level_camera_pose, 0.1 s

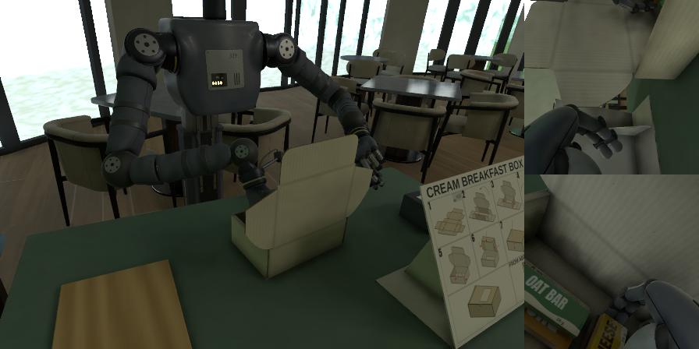R 41 493 652, 0 100 0, 61 0 -79, 55, tips 15 8 124, 23 78 125, 6 78 125, -10 43 56, -22 42 51. L 334 397 787, 55 65 -53, 53 21 82, 27, tips 15 -26 124, 24 -67 125, 7 -68 125, -10 -40 66, -22 -39 60. Base. Camera 1311, 1 44 90, 100 -3 0
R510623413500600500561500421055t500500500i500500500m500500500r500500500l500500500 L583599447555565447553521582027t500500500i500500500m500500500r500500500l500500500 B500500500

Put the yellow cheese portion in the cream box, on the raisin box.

R510623413500600500561500421041t501512500i500493500m500493499r500499500l501499501 L583605449551576460553509584027l500500499
